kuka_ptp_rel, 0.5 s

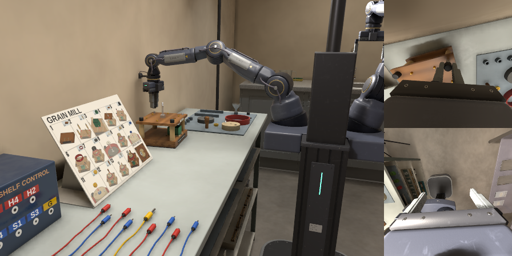R joints -7 9 16 84 -21 95 22, 403 -189 399, 0 0 -100, 0 -100 0, 110. L joints 83 46 -36 37 30 82 -29, 13 809 157, -1 0 -100, 97 -25 -1, 19. Torso joints 590. Base. Camera -1413 76 474, 90 33 -27, 35 -94 0

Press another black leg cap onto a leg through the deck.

L: PTP_REL {A1 0.11, A2 0.78, A3 0.54, A4 1.41, A5 0.40, A6 -2.06, A7 -0.59}
L: GRIP(8.8)
